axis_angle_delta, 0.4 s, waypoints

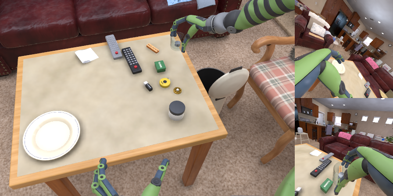R 705 -461 877, 42 21 -88, 83 -48 29, 66, tips 15 -1 146, 23 81 144, 6 79 144. L 542 129 1032, 51 -78 -37, -84 -54 0, 118, tips 15 27 141, 23 -110 144, 6 -110 144. Camera 411 296 1564, 30 -51 -80, -86 -51 0

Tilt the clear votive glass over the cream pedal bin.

right position: -3.7 -11.4 0.0; rotation: -0.03 0.01 -1.00 11.4; gripper: 5.1; thumb: 0.1 1.2 0.2; index: -0.1 -1.3 -0.2; middle: 0.0 -0.7 -0.2
left position: 0.0 0.0 0.0
